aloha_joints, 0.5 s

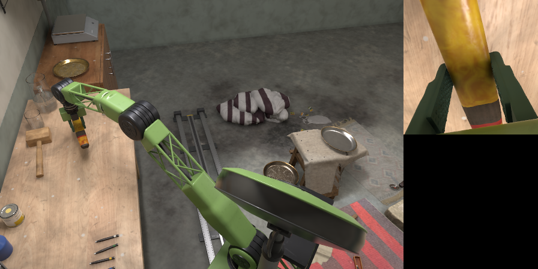R joints 1 46 55 0 79 29, 1052 -13 908, 0 0 -100, -49 -87 0, 44. Torso joints 371. Base. Camera -124 642 2013, 40 -60 -69, -83 -55 0
[0.012, 0.810, 0.954, -0.004, 1.379, 0.499, 0.42, 0.371, 0.000, 0.000, 0.000]

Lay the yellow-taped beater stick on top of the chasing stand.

[0.012, 0.811, 0.952, -0.004, 1.380, 0.499, 0.32, 0.371, 0.003, -0.004, -0.072]
